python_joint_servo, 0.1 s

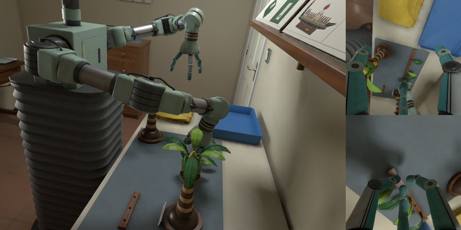R joints 84 13 -104 58 -108 103 71, 548 -99 84, -28 0 -96, -49 86 14, 16, tips 0 -16 147, 14 8 147, -14 8 146. L joints 105 45 -86 106 -120 127 63, 466 229 335, 0 0 -100, 70 71 0, 142, tips 0 82 147, 71 -41 146, -70 -41 147. Torso joints 431. Base. Camera 571 -909 648, -12 89 -43, 98 18 10
right.servo_j([1.464, 0.229, -1.812, 1.020, -1.879, 1.790, 1.237])
right.gripper.move(0.016)
right.move_thumb(0.000, -0.016, 0.147)
right.move_index(0.014, 0.008, 0.147)
right.move_middle(-0.014, 0.008, 0.146)
left.servo_j([1.837, 0.788, -1.494, 1.847, -2.102, 2.213, 1.096])
left.gripper.move(0.142)
left.move_thumb(0.000, 0.082, 0.147)
left.move_index(0.071, -0.041, 0.146)
left.move_middle(-0.070, -0.041, 0.147)
torso.move(0.431)
base.move(0.000, 0.000, 0.000)

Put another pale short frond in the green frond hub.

right.servo_j([1.450, 0.223, -1.812, 0.988, -1.878, 1.783, 1.233])
left.gripper.move(0.122)
left.move_thumb(0.000, 0.068, 0.147)
left.move_index(0.059, -0.034, 0.147)
left.move_middle(-0.060, -0.034, 0.147)
